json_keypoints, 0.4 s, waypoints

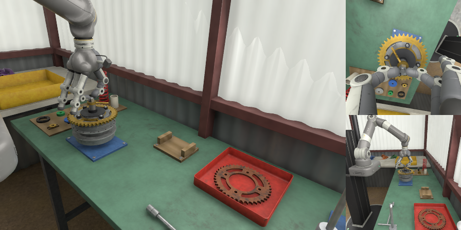R 431 169 932, 0 0 -100, -94 -33 0, 13, tips 0 -21 159, 30 98 175, 0 16 161, -30 98 175. Base. Camera 140 -581 1243, 61 66 -44, 75 -66 5
{"arm": {"points": [430.8, 169.0, 1051.7, 446.5, 174.2, 931.7, 415.1, 163.2, 931.7], "thumb": [0.0, -20.6, 158.6], "index": [30.3, 98.2, 175.4], "middle": [0.0, 15.9, 160.7], "ring": [-30.3, 98.1, 175.4]}, "base": [0.0, 0.0, 0.000]}

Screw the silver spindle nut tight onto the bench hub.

{"arm": {"points": [430.7, 168.3, 1050.6, 447.5, 180.4, 930.6, 414.2, 155.6, 930.6], "thumb": [0.0, -24.4, 158.5], "index": [30.3, 98.1, 175.5], "middle": [0.0, 20.3, 160.6], "ring": [-30.3, 98.0, 175.5]}, "base": [-0.1, 0.1, 0.000]}
